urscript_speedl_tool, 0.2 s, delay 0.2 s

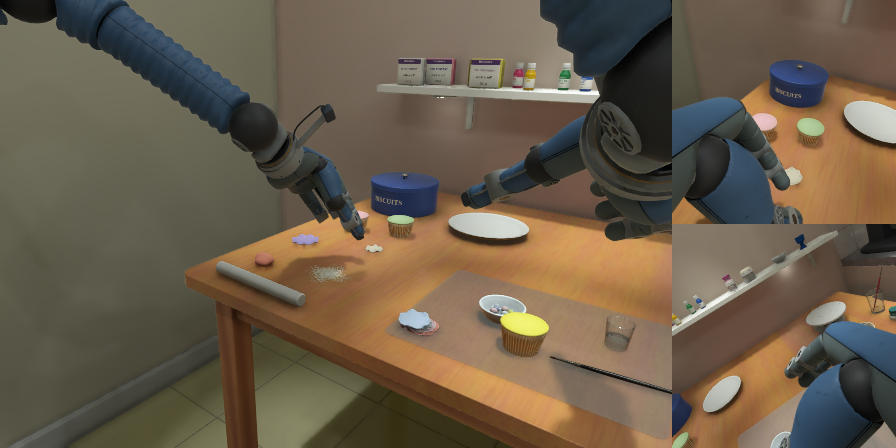R 255 151 550, -27 54 80, 96 6 28, 154, tips 26 -17 196, 37 167 199, 7 168 200, -22 168 194. L 42 328 947, 57 82 -3, 1 -5 -100, 13, tips 27 -47 198, 28 -102 200, 11 -70 119, -18 -65 107. Camera 421, 0 33 94, 100 -1 0

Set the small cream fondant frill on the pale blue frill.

speedl(in_tool([0.000, 0.000, 0.000, 0.00, 0.00, 0.00]), a=5) # right
rq_move(0) # right
set_thumb([0.000, 0.000, 0.000]) # right
set_index([0.000, 0.000, 0.000]) # right
set_middle([0.000, 0.000, 0.000]) # right
set_ring([0.000, 0.000, 0.000]) # right
speedl(in_tool([-0.040, -0.133, -0.015, 0.06, 0.00, -0.09]), a=5) # left
rq_move(233) # left
set_thumb([0.000, 0.000, 0.000]) # left
set_index([0.000, 0.000, 0.000]) # left
set_middle([0.000, 0.000, 0.000]) # left
set_ring([0.000, 0.000, 0.000]) # left
